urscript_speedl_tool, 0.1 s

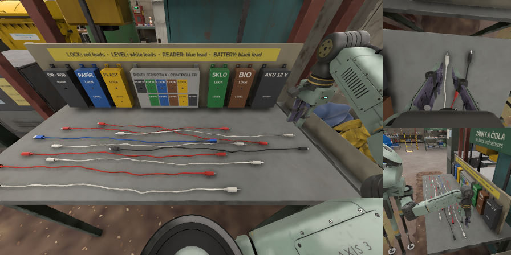R 413 313 393, 9 100 0, 7 0 -100, 21. Base. Head 0 42. Camera 406, 0 67 74, 100 0 0

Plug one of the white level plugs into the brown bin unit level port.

speedl(in_tool([0.083, -0.003, 0.043, -0.02, -0.10, 0.26]), a=5)
rq_move(210)
set_base([0.000, 0.000, 0.00])
set_head([0.00, 0.00])
